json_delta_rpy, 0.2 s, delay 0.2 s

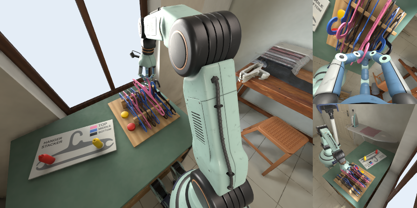R 510 -125 267, 3 8 -100, -2 -100 -8, 1, tips 0 -11 146, 5 4 145, -7 4 145. Base. Camera 40 163 668, 52 -40 -75, -61 -80 0

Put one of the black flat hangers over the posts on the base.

{"arm": {"position": {"x": 0.6, "y": 0.6, "z": -6.2}, "rotation": {"roll": -0.7, "pitch": -0.1, "yaw": 0.0}, "grip": 0.00}}
